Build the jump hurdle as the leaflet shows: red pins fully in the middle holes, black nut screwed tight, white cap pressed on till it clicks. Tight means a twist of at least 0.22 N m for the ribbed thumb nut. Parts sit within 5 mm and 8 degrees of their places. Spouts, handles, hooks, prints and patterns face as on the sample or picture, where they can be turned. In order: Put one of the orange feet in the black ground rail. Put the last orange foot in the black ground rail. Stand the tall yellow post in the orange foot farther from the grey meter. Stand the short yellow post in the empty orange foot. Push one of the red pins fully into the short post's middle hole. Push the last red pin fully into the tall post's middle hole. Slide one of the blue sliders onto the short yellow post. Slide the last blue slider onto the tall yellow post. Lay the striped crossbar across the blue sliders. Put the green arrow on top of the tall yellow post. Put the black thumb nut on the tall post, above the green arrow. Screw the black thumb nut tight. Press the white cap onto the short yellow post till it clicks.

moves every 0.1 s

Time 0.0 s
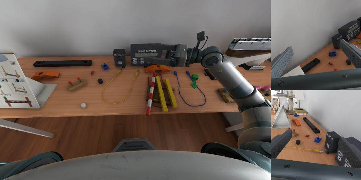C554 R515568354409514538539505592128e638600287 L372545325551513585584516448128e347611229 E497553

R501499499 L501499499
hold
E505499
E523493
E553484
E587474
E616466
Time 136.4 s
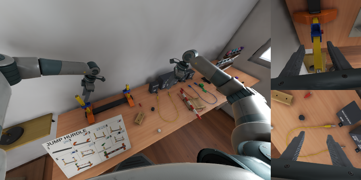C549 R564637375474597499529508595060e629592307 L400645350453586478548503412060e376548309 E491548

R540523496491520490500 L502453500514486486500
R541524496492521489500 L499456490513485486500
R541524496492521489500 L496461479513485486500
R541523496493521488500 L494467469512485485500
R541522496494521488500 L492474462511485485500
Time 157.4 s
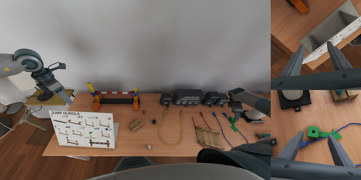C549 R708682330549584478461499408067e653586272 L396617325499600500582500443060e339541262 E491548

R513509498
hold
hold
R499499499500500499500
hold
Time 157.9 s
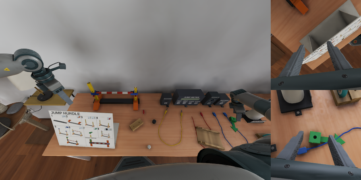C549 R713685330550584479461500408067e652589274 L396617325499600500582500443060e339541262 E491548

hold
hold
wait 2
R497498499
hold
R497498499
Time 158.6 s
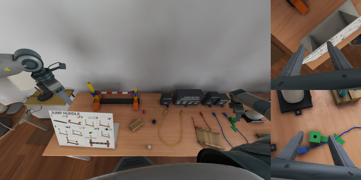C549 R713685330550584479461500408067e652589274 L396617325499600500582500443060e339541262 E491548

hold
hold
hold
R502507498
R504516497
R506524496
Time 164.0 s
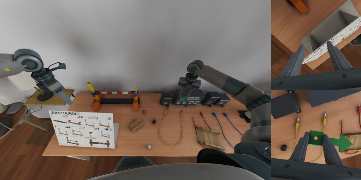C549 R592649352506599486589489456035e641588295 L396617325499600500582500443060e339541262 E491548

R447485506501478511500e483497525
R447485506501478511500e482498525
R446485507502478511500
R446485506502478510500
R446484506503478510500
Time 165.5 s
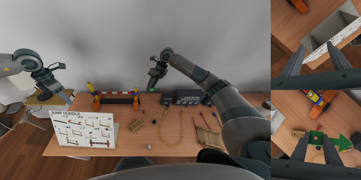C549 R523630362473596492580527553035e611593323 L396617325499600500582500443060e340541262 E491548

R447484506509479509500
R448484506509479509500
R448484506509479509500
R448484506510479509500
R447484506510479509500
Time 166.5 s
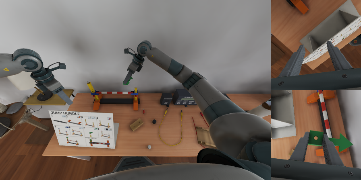C549 R480618368455589496530519593035e581591336 L396617325499600500582500443060e340541262 E491548

R434483509512482508500
R432485509512484507500
R431487510511486506500
R431490511509489505500
R431494512507492504500
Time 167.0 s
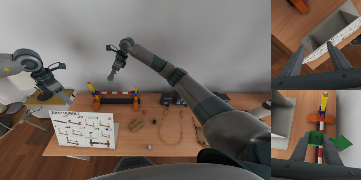C549 R449612373447585498505505600035e559587341 L396617325499600500582500443060e340541262 E491548

R431499512505494503500
R431505513
R433508513e431489490
R438512512502500501500
R446513509
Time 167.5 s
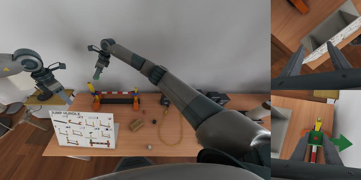C549 R421615379446584498500502600035e532581339 L396617324499600500582500443060e340541262 E491548

R459513506
R472512503
R486508502
R494504500
hold
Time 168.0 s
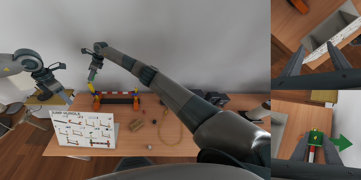C549 R411620380446584499501501600035e519579336 L397617325499600500582500443060e340541262 E491548

hold
hold
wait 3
R504499498
hold
hold
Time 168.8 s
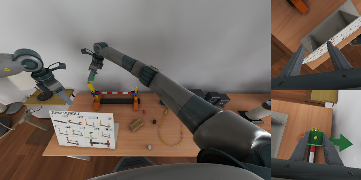C549 R411620380446584499501501600035e519580336 L396617325499600500582500443060e340541262 E491548

hold
hold
R495499499
R488500498
R483500498
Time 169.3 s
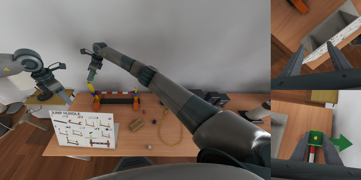C549 R409620380446584499501502600035e517579335 L396617324499600500582500443060e340541262 E491548

R481502498501500500500
R483505498
R486509498
R492512498501500501500
R497514499
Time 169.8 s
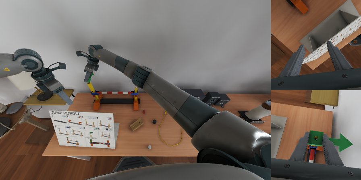C549 R403624380445584500501501600035e510577332 L397617325499600500582500443060e341541262 E491548

R500513499
R501510499501500500500
R501508498
R501508498
R502510498
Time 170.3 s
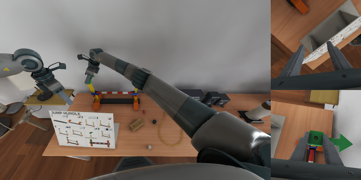C549 R402629380445584500500500600035e509580331 L397617325499600500582500443060e340541262 E491548

R502511498
R502511498
R502509499
R502506499
hold
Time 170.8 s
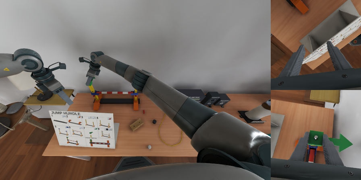C549 R402633380445584500501500600035e509582330 L397617325499600500582500443060e340541262 E491548

R502500498
L501499499
hold
hold
hold
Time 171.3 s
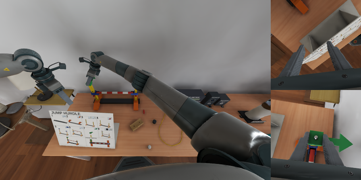C549 R402633380445584500501500600035e509582331 L396617325499600500582500443060e340541262 E491548

R502500499500500500525
hold
hold
hold
hold
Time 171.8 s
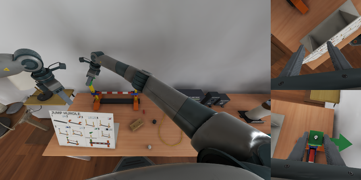C549 R402633380445584500500500600056e509582331 L396617325499600500582500443060e340541262 E491548

hold
hold
hold
hold
R504490498
R508481498
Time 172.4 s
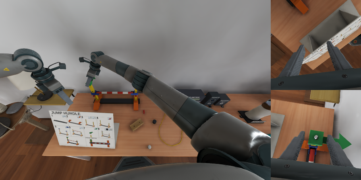C549 R403632380445584500501500600060e509582331 L397617325499600500582500443060e340541262 E491548

R517471498
R527467497
R543469495e542505517
R556474492
R565482491499501499500
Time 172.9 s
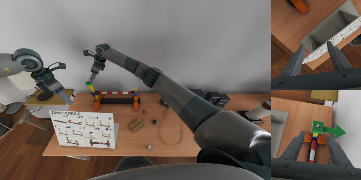C549 R417620379445584501501499600060e524583337 L397617325500600500582500443060e340541262 E491548

R569489490 L503499499
R571495489499501498500 L512500499
R572499489499500497500 L524501500500499500500
R572500489499500497500 L540503502500498500500
R572501489499501497500e559512498 L553504503500496500500
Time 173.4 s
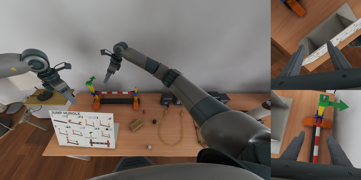C549 R443618375448585502502499600060e552588341 L403617325500600500583500444060e342540266 E491548

R572502489499501497500 L563505503500494500500
R572501490499501497500 L568505503500491500500e533493553
R572502489499501496500 L569506502500488500500e539492555
R572501489 L569507502501485500500e542493554
R571503489499501497500 L570508502501484499500e546496553
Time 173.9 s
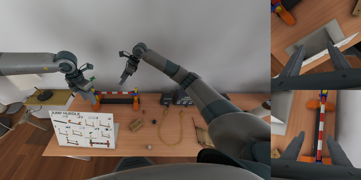C549 R474619371451587502505500600060e577592337 L432621326499600500591501458060e356537287 E491548

R571504490499501497500 L570508502501483499500
R571506490499501496500 L570510502500483499500
R571508490 L569512502500483499500
R570510490499501497500 L568515501500483499500
R569511490500501497500 L567517501501483499500e558509540
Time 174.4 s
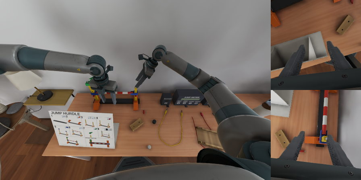C549 R501622367455589503506500600060e601592328 L457625327499600499598501479060e377538308 E491548

R568514490500501497500 L566519500501483500500e562511538
R568516490500501496500 L565522499501483500500e562514534
R568517491 L564525498500483499500e562520530
R567519491499501497500 L562529498500483499500e559522525
R566520492500501497500 L560531498501483499500
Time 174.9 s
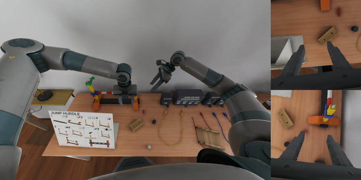C549 R532630363459591503508500600060e623591314 L486636328499600499600501506060e403544322 E491548

R565521491500501497500 L559534497501483499500
R565520491500501497500 L557536497501483499500
R565520491500501497500 L554539496501483499500
R562519492 L552542495501483499500
R557518492 L551544495501483499500
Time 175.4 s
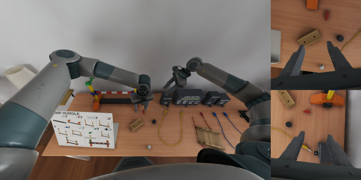C549 R558638360461592504509500600060e640587297 L510652326499600500595501530060e427556328 E491548

R546515493 L550545495501484499500
R534511495 L549546495501485499500
R519505497500500499500 L548547495501487499500e553538493
L547548495500490499500
L543547495501493500500
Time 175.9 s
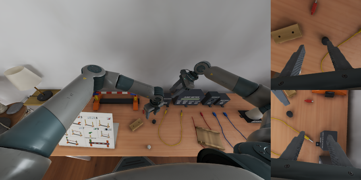C549 R569642359462592504509500600060e646584288 L530672325499600499588501548060e448573326 E491548

L537545496501495499500
R499499498 L525538497
L513529498
L504517499
R499499499 L501508499
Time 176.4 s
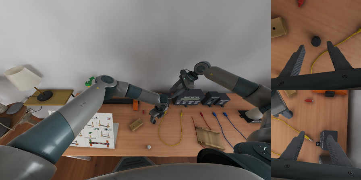C549 R569643359462593504509500600060e646584288 L538686324500600500586500551060e460584322 E491548

L500502499500500500500
hold
L499499499
hold
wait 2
R497499499 L498498499
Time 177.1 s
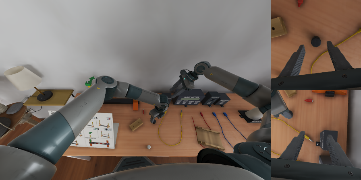C549 R569643359462593504509500600060e646584288 L539686324500600500586500551060e460585321 E491548

R496499499
hold
hold
L499499499
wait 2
L499508500
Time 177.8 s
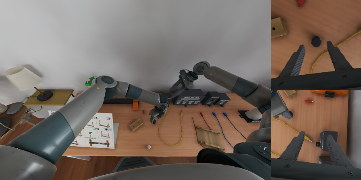C549 R569643359462593504509500600060e645584289 L538686324500600500586500551060e460585322 E491548

L500517501
L500525500
L501528500501500499500e504525490
L500525500e501527490
L499520499e500524491
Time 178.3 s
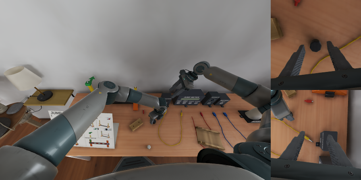C549 R569643359462593504509500600060e645584289 L539696325500600500586500551060e461592319 E491548

L499512499e500517493
L499506499
hold
L499500499500500500460
L499499499500500500460
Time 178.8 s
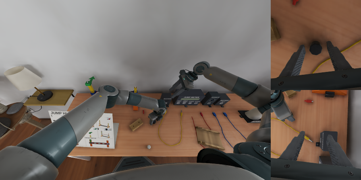C549 R569643359462593504509500600060e645584289 L539699325500600500586499551046e461597317 E491548

L499498499500500500460
L499498499500500500490
L499498499500500500490
L499499499500500500490
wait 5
L500499499
hold
L501499498
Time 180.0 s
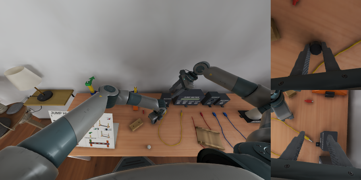C549 R569643359462593504509500600060e645584289 L539699325500600500586500551030e461597317 E491548

hold
hold
L499499499
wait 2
L498490500
L496480501
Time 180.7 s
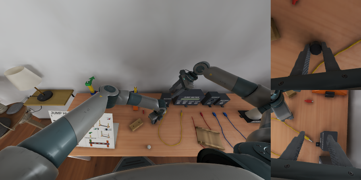C549 R569643359462593504509500600060e645584289 L539699324500600500586500551030e461596317 E491548

L486471506
L474468511500498500500
L458469519500495500500
L447472524500491500500
L440476527500486500500
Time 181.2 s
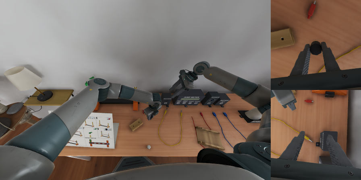C549 R569643359462592504509500600060e645584289 L529688329500600501584499554030e448588323 E491548

L438479528499482500500
L438480528499479500500e445483504
L439478529500477500500e447481502
L440475528500476500500
L441473528500475500500
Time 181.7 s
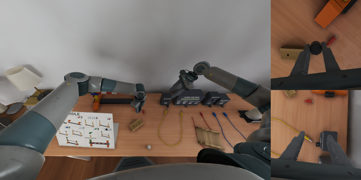C549 R569643359462592504509500600060e646584288 L502678343501600501564499577030e424580324 E491548

L442470527500475500500
L444467527500475501500
L445464526500476501500
L446462526500476501500
L446461524500476500500
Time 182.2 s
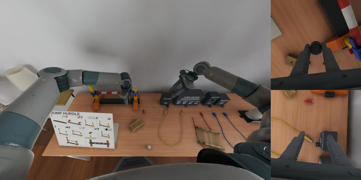C549 R569643359462593504509500600060e646584288 L482666353500600501536499593030e405572322 E491548

L446460523500475500500e464474490
L444461520500475500500e464474488
L444461519500475500500
L443461518500476500500
L442462517500476500500
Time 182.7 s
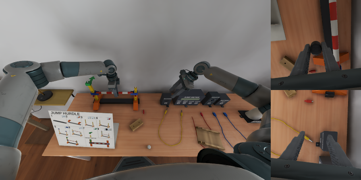C549 R569643359462593504509500600060e646584288 L459650363500600501501499600030e388561316 E491548

L442462516500475500500
L442462515500475500500
L441462514500476500500
L440463513499479501500
L440463514500482501500
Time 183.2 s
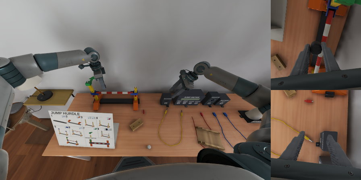C549 R569643359462593504509500600060e646584288 L433633371500600500463500593030e375553308 E491548

L440464514500486500500
L443468514500490500500
L449474512e490487491
L460485509
L471494507
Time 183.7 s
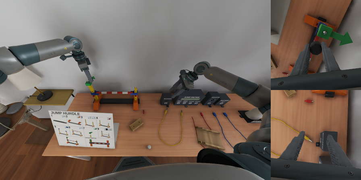C549 R569643359462593504509500600060e647584288 L411621377500600500451500587030e369547303 E491548

L483501503
hold
L496501500
hold
hold
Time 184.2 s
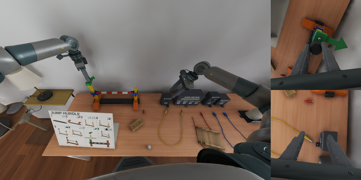C549 R569643359462593504509500600060e646584288 L407622378500600500451500587030e368547302 E491548

hold
L494501500
L489502502
L487504503
L488506502
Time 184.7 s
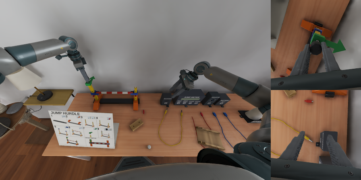C549 R569643359462593504509500600060e646584288 L404623380500600500451500587030e368548302 E491548

L492507501
L496507499
L498507499
L499508499
L499508499
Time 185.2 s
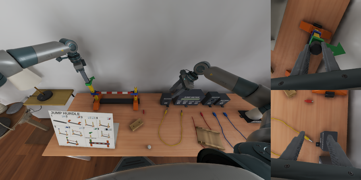C549 R569643359462593504509500600060e646584288 L402626380500600500451500587030e367550302 E491548

L500508499
hold
hold
L499502498
hold
hold
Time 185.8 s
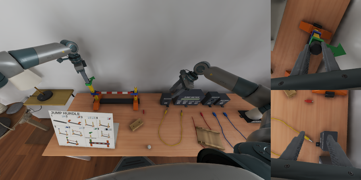C549 R569643359462593504509500600060e646584289 L402628380500600500451500587030e367551302 E491548

L499502499500521500500
L499501499500543500500
L500501499500559500500
L500500499500565500500
L500500499500567499500
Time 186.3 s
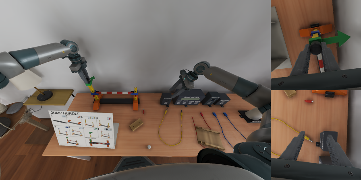C549 R569643359462593504509500600060e646584289 L402628380500600500514500599030e367551302 E491548

L499500498500568499500
L499500498500568499500
L500500498500568500500e503500503
L500500498500568500500
L500500498499568500500
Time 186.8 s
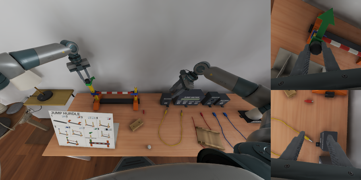C549 R569643359462593504509500600060e646584288 L402628380500600500590500544030e367552302 E491548

L500500498499567500500
L500500499499567500500
L500500498499567500500
L499500498499568500500
L499500498499568500500
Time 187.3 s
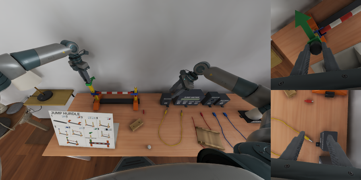C549 R569643359462593504509500600060e646584288 L403628380500600500592500460030e367553302 E491548

L499500498499567500500
L499500498499567500500
L499500498500567500500
L499500498500568500500
L499500498500568500500e503499502
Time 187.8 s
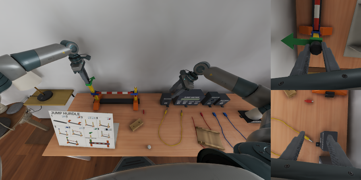C549 R569643359462593504509500600060e646584288 L403628380500600500509500400030e367555302 E491548

L499500498500568500500
L499500498500567500500
L499500498500567500500
L499500499500567500500
L499500499500567500500
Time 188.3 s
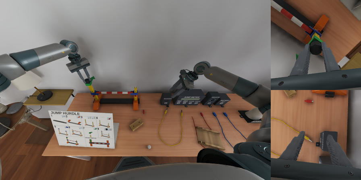C549 R569642359462593504509500600060e646584288 L402628380500600500423500436030e367554302 E491548

L499500499500568500500
L499500499500568500500
L499500499500564500500
L499500499500546500500
hold
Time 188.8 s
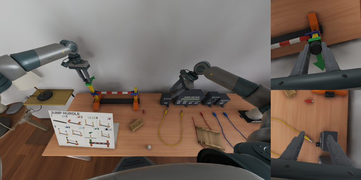C549 R569642359462593504509500600060e646584288 L402628380500600500401500515030e367555302 E491548

hold
hold
hold
hold
hold
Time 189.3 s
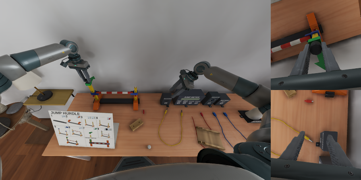C549 R569642359462593504509500600060e646584288 L402628380500600500402500520030e367555302 E491548

hold
hold
L500500498500500500514
hold
hold
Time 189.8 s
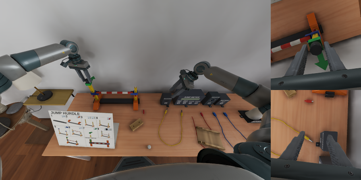C549 R569643359462593504509500600060e646584288 L402628380500600500402500520044e367555302 E491548

hold
L499498499500497500500
L499498499500478500500e504497503
L500499499500456500500
L500499498500440500500
